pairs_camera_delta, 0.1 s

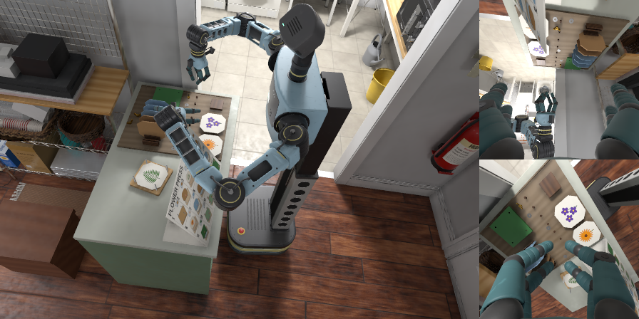R -186 -367 1428, -9 56 82, 71 62 -34, 16, tips 19 -16 131, 19 16 131, -19 16 131, -19 -16 131. L -238 -172 1207, -7 -20 98, -100 -5 -8, 112, tips 19 79 123, 19 -79 122, -19 -80 123, -19 79 123. Base. Camera 2142, 9 -55 -83

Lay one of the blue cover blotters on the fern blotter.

R: position x=+0 y=+0 z=+0 rotation rx=+0.0 ry=-0.1 rz=+0.0 index index_x=+0 index_y=+1 index_z=+0 middle middle_x=+0 middle_y=+1 middle_z=+0 ring ring_x=+0 ring_y=+0 ring_z=+0 | L: position x=+0 y=-1 z=+0 rotation rx=-0.1 ry=+0.0 rz=+0.0 thumb thumb_x=+0 thumb_y=+0 thumb_z=+0 index index_x=+0 index_y=+0 index_z=+1 ring ring_x=+0 ring_y=+0 ring_z=+0 | base forward=-1 left=+9 turn_left=+6.2
